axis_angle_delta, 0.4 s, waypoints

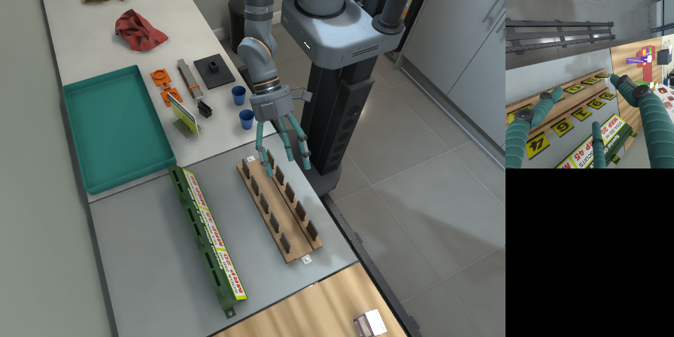R 355 388 996, -1 66 -75, -50 65 57, 96. Camera 632 765 1722, -22 -48 -85, -91 42 0

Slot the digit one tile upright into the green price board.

position: 4.1 0.2 -1.6; rotation: 0.92 0.18 -0.36 1.1; gripper: 3.8
